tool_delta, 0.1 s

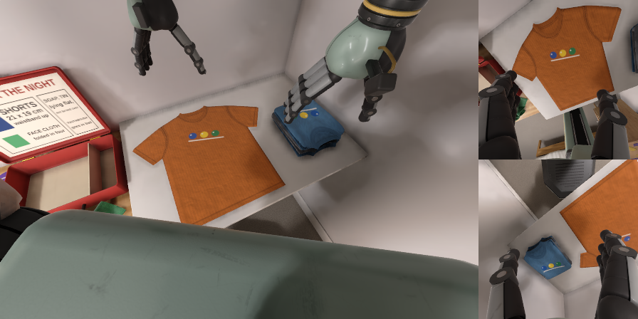R 172 234 247, 0 100 0, -99 0 11, 126, tips 0 -75 145, 23 73 147, 0 73 147, -23 73 147. L -169 243 418, 0 100 0, 99 0 -11, 126, tips 0 75 145, 23 -73 147, 0 -73 147, -23 -73 147. Base. Camera 551, 0 86 51, 100 0 0

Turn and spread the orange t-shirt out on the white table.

R502505513500500497497t500507502i500496501m500496501r500496501 L509503512500500497496t500493502i500504501m500504501r500504501 B500500500
